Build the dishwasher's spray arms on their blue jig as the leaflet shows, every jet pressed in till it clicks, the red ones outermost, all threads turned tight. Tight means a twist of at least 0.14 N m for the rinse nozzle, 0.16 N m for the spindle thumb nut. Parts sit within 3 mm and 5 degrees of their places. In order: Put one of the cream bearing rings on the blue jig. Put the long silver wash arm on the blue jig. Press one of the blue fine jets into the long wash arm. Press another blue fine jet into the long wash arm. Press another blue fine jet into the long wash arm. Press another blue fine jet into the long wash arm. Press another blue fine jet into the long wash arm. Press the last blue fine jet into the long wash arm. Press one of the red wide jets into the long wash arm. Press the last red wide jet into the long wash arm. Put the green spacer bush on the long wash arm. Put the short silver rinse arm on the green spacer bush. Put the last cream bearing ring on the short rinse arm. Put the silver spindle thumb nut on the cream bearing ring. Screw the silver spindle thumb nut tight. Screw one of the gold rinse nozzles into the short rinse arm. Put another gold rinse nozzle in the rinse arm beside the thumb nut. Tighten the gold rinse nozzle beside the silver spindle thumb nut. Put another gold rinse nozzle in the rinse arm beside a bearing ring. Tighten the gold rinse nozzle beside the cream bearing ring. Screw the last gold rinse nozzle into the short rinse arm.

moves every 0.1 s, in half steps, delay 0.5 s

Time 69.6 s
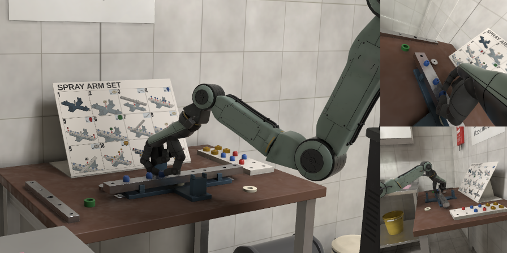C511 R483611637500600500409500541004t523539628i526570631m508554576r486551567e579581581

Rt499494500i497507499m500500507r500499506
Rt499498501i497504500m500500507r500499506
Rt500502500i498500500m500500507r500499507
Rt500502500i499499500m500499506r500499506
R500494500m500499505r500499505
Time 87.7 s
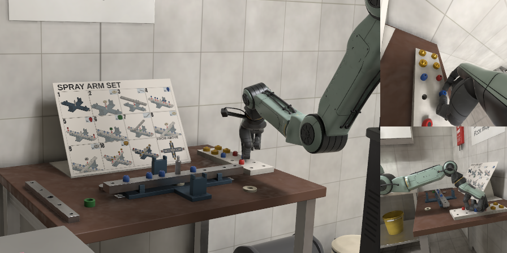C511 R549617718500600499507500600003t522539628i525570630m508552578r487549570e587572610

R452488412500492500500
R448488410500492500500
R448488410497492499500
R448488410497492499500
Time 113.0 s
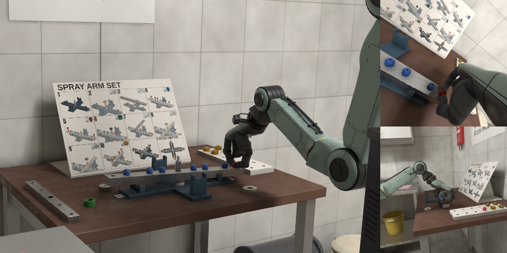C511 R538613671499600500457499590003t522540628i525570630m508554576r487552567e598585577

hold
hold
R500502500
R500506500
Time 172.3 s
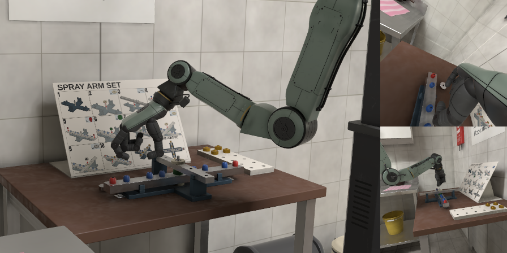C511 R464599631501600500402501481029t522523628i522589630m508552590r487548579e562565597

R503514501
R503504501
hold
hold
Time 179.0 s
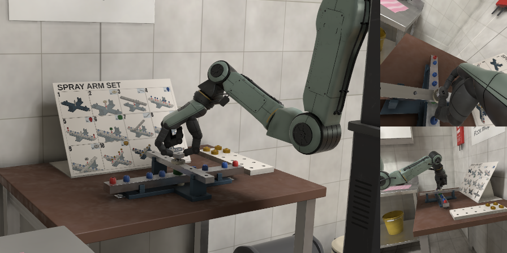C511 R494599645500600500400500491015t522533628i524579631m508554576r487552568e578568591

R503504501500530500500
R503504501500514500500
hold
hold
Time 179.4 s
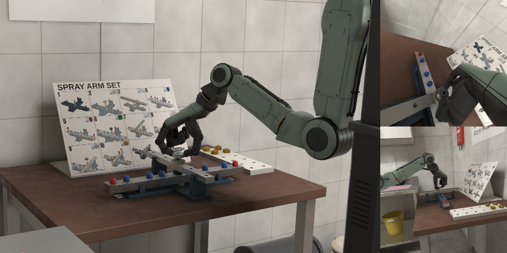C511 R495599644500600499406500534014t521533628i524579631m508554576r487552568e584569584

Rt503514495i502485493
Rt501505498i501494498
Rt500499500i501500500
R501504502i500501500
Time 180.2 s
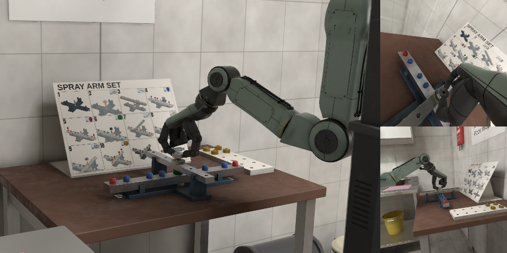C511 R495599644500600500417500556015t521533628i524579631m508554576r487552568e587569581

Rt501495500m500499507r500499506
Rt501499499i499502499m500500507r500499506
Rt501501499i499500500m500500507r500499506
R499496498m500499506r500498505
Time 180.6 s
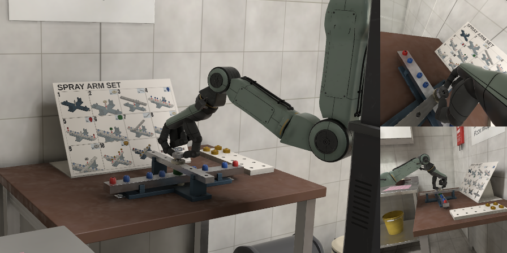C511 R495600645500600500417500556017t521532628i524581631m508554576r487552568e587569581

R496494493m500499505r500498505
R489496483
R486498473
R507500469
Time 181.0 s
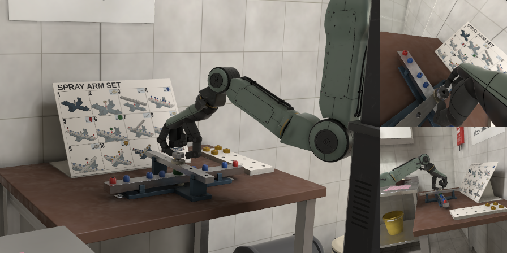C511 R495600644500600500417500556025t521526629i523586631m508553583r487551573e587569581

R527500474
R521500493
R508502511
R508502523i500493498
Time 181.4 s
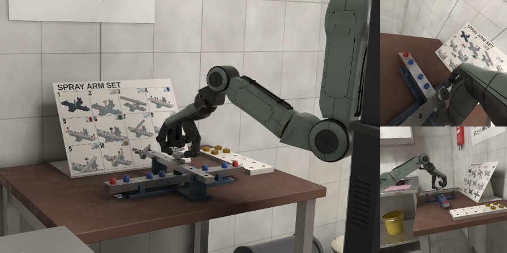C511 R494599643500600500417500556023t522527629i522586631m508552589r487548579e587569581

R512502527500502500500i500493498
R517502523i500492497
R522500516
R527500508i501492498
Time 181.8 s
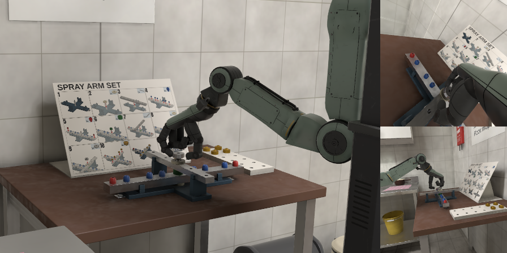C511 R496599638500600500417500556026t522527629i522591632m508552589r487548580e590569578

R520500508i501492498
R481500524i501491498
R444500539i501493498
R453500522i500499500
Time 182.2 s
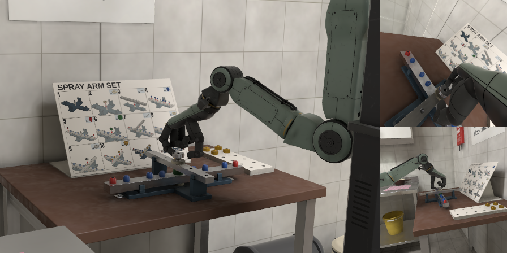C511 R497599643500600500417500556025t522527629i522589631m508552589r487548580e589569579

R486502494i499504501
R497500477t504501500i499505502
R494500471t506501500
R483500473t508501499
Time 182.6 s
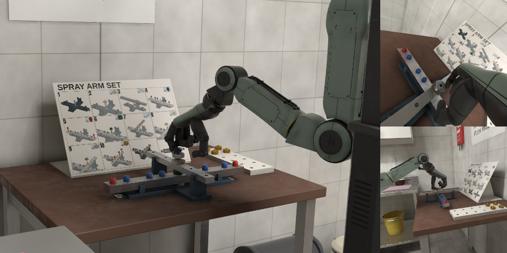C511 R499599646500600500417500556021t522527629i523582629m508552589r487548580e588569580

R475502479i500501500
R470502491t506502498
R475502495t503504498
R517502480t499504498
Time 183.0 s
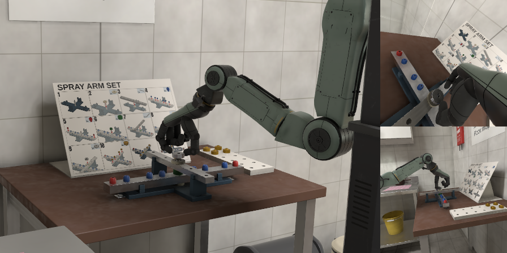C511 R494599648500600500417500556022t517527629i523584630m508552589r487548580e584569583

R556500464t498503499
R549498477t497500500
R516498505t497499501
R505502522i500493498
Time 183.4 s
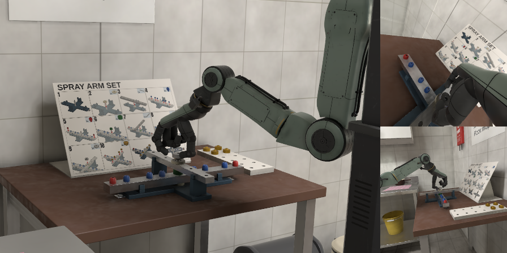C511 R490599643500600500417500556025t526525629i522585631m508552589r487548580e584569583

R509502529i500492497
R518500525i500492497
R524498516
R526498507i500493498
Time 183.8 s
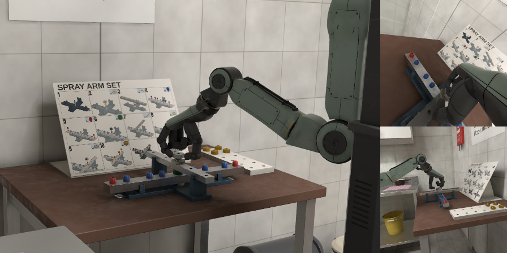C511 R496599638499600500417499556025t525528628i523592632m508552589r487548580e591569578

R519500506
R478502523i501492498
R444502539
R456500523i500499500
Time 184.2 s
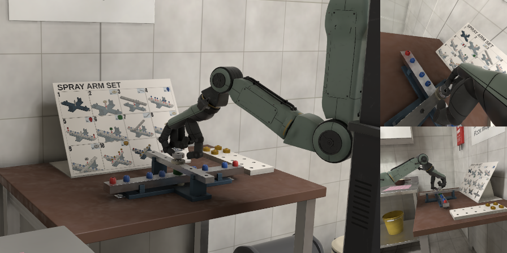C511 R497599643500600500417500556024t522527629i522588631m508552589r487548580e589569579

R486500494i499504501
R497498477
R492500472t505501499
R482500475t506501499
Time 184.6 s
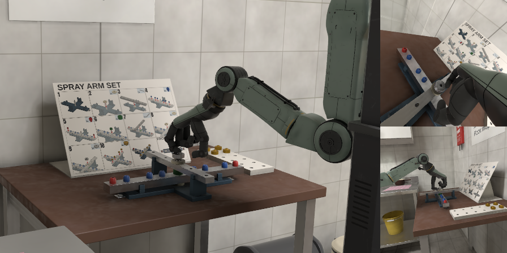C511 R499599646500600500417500556021t522527629i523583629m508552589r487548580e588569580

R475500482t507502499
R470500491
R475502495t504504498
R515502481t500505497
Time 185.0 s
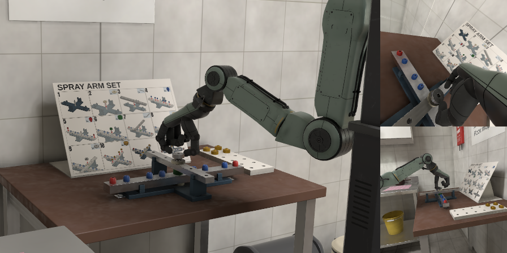C511 R494599648500600500417500556023t518527629i523584630m508552589r487548580e584569583

R555500462t498504498
R548498475t497501500
R516498505t497499501
R506502524
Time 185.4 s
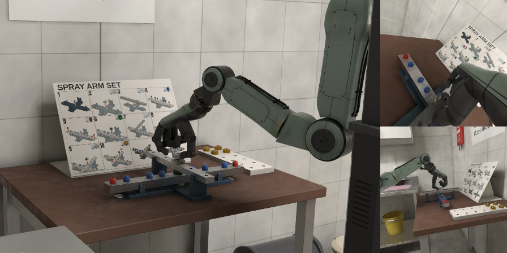C511 R490599643500600500417500556026t526524630i522585630m508552589r487548580e584569583

R509502529i500493498
R518500525t499499500i500493498
R524500516i500493498
R527500508
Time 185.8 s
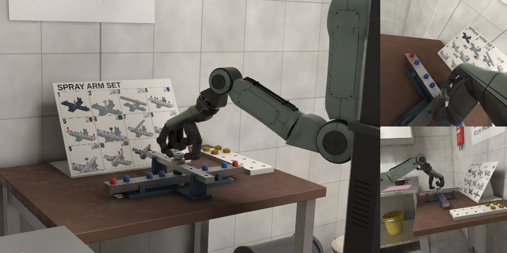C511 R496599638499600500417499556024t525529628i522591632m508552589r487548580e591569578

R519500506i501492498
R478500523
R444500539
R454500524i500499500
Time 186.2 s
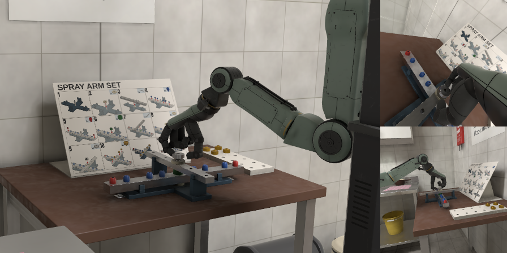C511 R497599643500600500417500556024t522527628i522588631m508552589r487548580e589569579

R486502494i499503501
R497500477t503502500i499504501
R492500472t505501500
R482500475t507501500
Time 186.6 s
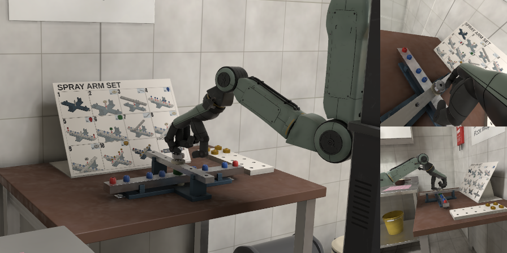C511 R499599646500600500417500556022t522527628i523583629m508552589r487548580e588569580

R476502481t507501499
R469502489t507502498
R474500493t504504498
R517500480t500504498
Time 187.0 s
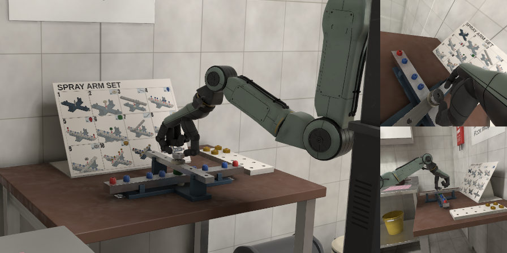C511 R494599648500600500417500556023t517527629i523584630m508552589r487548580e584569583

R557498463
R547498478t497501500
R516498505t497499500
R506504524
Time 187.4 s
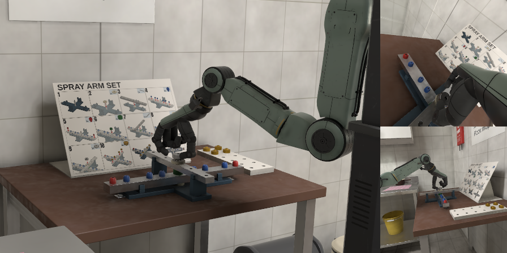C511 R490600643500600500417500556025t525525630i522585630m508552589r487548580e584569583

R510502528i500492498
R518500522i500493498
R524500515i500493499
R525500509
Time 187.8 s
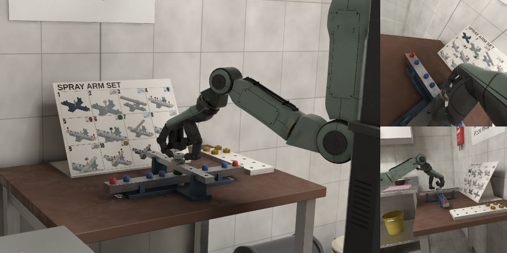C511 R496599638499600500417499556025t525528628i522591632m508552589r487548580e591569578

R524502503i501492498
R517502498i501492498
hold
Ri501493498
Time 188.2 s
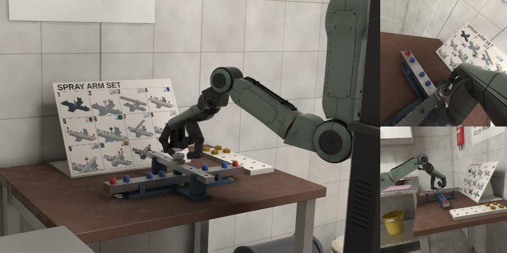C511 R497599643500600500417500556024t523527628i522589631m508552589r487548580e589569579

hold
R493500499
R463500520
R435500536i500497498
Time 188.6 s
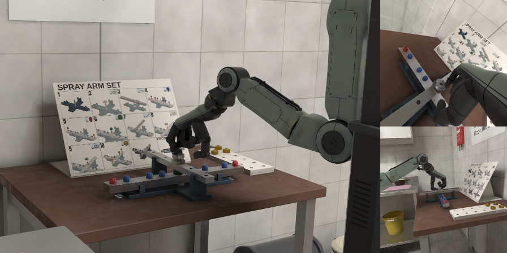C511 R502599645500600500418500557023t523527628i522586631m508552589r487548580e591569578

R452500521i500501499
R486500494i499504501
R493500479t503501500i499505502
R490500473t505501500
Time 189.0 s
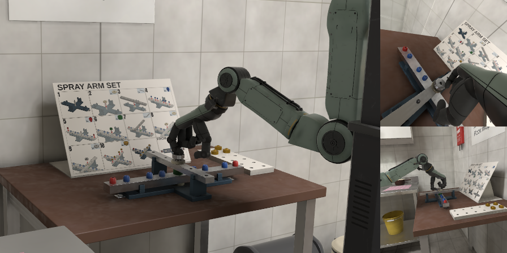C511 R501600645500600500418500557022t523527628i523583630m508552589r487548580e590569578

R482500475t506501500
R475500482t506502499
R470500491t505503499
R474502493t504505498
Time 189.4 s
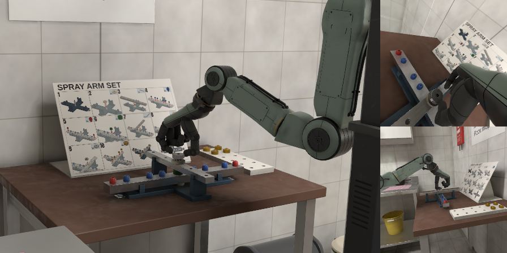C511 R494600649500600500417500556022t518526629i523582629m508552589r487548580e584569584

R514502479t500506497
R554500465
R547500478t498501499
R516498505t497498501
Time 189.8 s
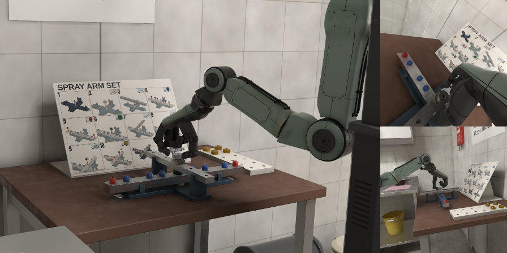C511 R492599644500600500417500556026t522524630i522585630m508552589r487548580e585569582

R508502523i500493498
R510502528i500492498
R517502523i500492497
R523500517i500493498
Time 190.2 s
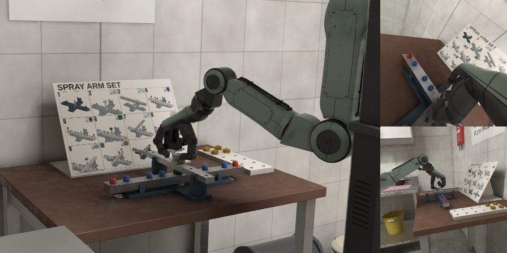C511 R494600639500600500417500556021t525529628i522586631m508552589r487548580e590569579

R527500508i501493498
R519500506i501492498
R478502523
R444502539i501493498
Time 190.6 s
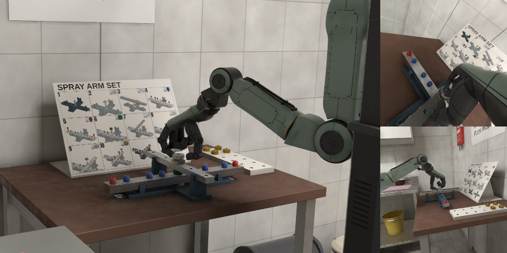C511 R496600642500600500417500556025t522527629i522589631m508552589r487548580e589569579

R456498523i500499500
R486500494i499504501
R495500478
R492500472t505501499
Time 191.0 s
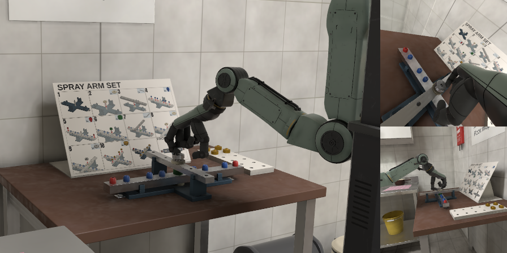C511 R501600645500600500417500556024t522527629i522587631m508552589r487548580e590569578

R482498475t506502499i500502501
R475500482t506502498
R470500491t505503498i500501500
R475500495
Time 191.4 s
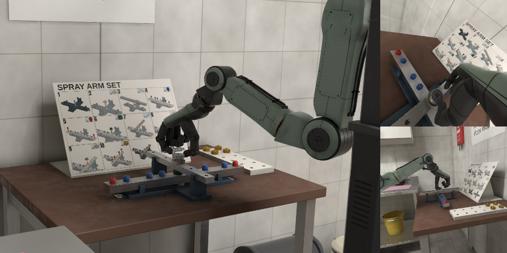C511 R493600649500600500417500556022t518526629i523582629m508552589r487548580e584569584

R515500481t500505498
R553500463t498504498
R547500478t498501500
R518498504t498499501
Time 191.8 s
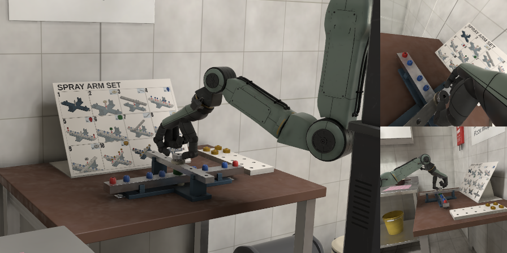C511 R492600644500600500417500556026t522524630i523585631m508552589r487548580e585569582

R506502524t498498501i500494498
R509502529i499492498
R518500525i499493498
R524498516i500493498
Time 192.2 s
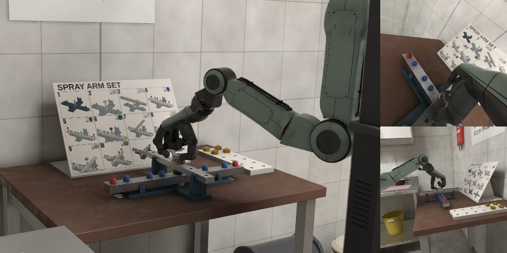C511 R494600639500600500417500556022t525529628i522586630m508552589r487548580e590569579

R527500508
R519500506i501492498
R478500523
R444502539
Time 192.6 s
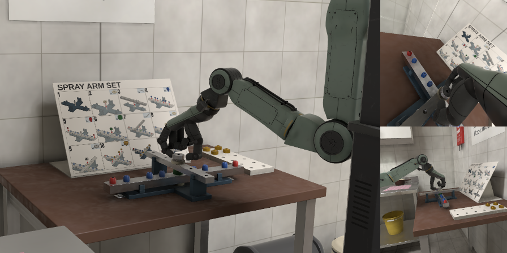C511 R496600642500600500417500556025t523527629i522589631m508552589r487548580e589569579

R454500524i500499500
R486500494i499503501
R495498478i499504501
R492500472t505502500
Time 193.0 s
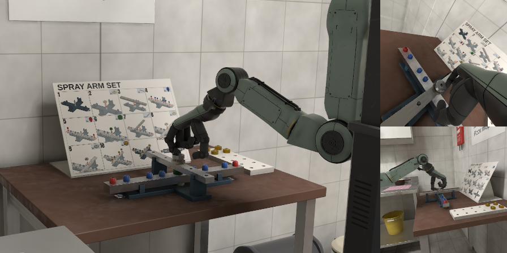C511 R501600645500600500417500556024t522527629i522587631m508552589r487548580e590569578

R482500475t506502499
R476500481i500501500
R470500491t506503498
R475500495t503504497
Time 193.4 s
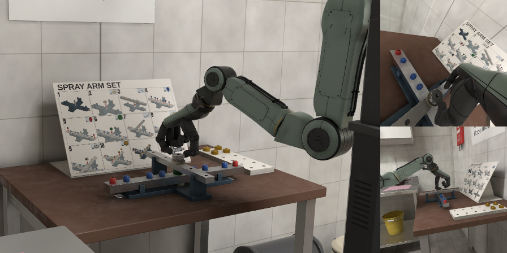C511 R493600649500600500417500556022t518526629i523582630m508552589r487548580e584569584

R514500479
R555498462t498504498
R549498477t498501500
R516498505t497499501
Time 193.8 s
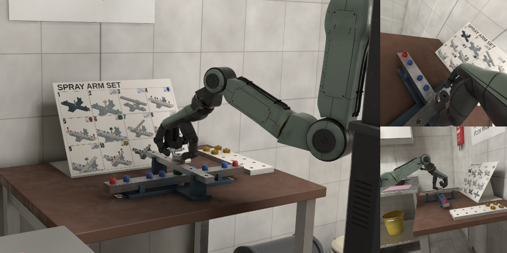C511 R492600644500600500417500556025t522525630i522585630m508552589r487548580e585569582

R506502524i500494498
R509502529i500493498
R518502525i500493498
R523500517i500493498
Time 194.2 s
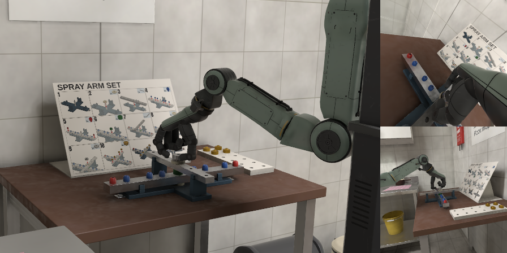C511 R494600639500600500417500556022t525528627i522585630m508552589r487548580e590569579

R527500508
R519500506i500492498
R478502523
R444502539i500493499
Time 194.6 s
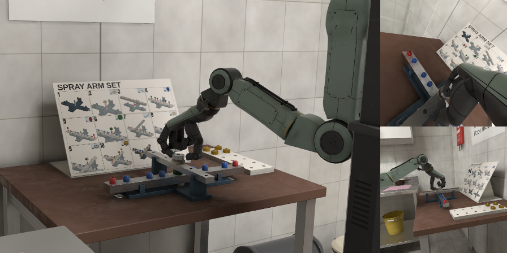C511 R496600642500600500417500556024t522527628i523589631m508552589r487548580e589569579

R456500523i499500500
R486500494i499504501
R495498478t503501500
R492500472t505501500
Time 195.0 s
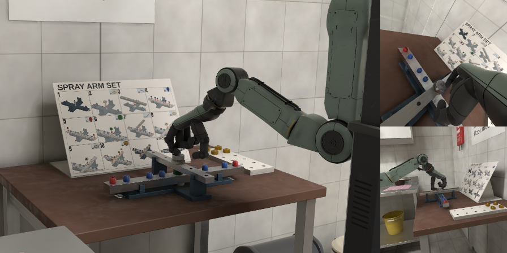C511 R501600645500600500417500556023t522527628i522587630m508552589r487548580e590569578

R482500475t507501499
R474500480t507501499i500501500
R469500489t506502498
R470500495t505503498
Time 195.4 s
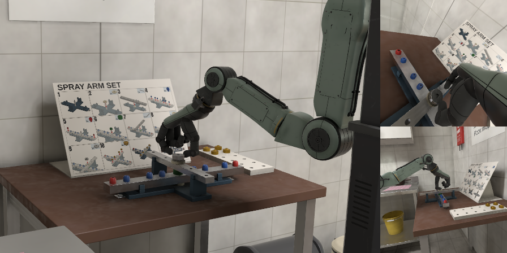C511 R493600649500600500417500556022t518527629i523582630m508552589r487548580e584569584

R493498490t503505497
R522500486
R534502500t498502499
R527502517t497500501
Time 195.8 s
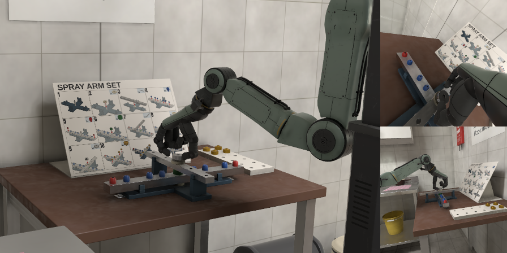C511 R492600644500600500417500556025t521525630i522585630m508552589r487548580e585569582

R514502518t497499501
hold
hold
hold
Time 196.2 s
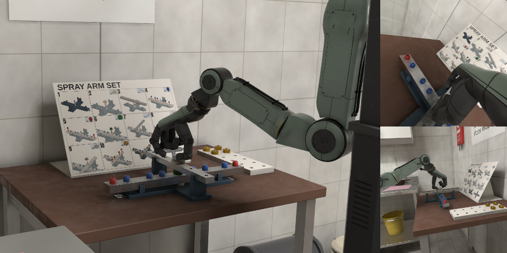C511 R491600641500600500417500556022t526528628i522586630m508552589r487548580e586569581

hold
hold
Rt499503500i500497500
Rt499505500i500495500
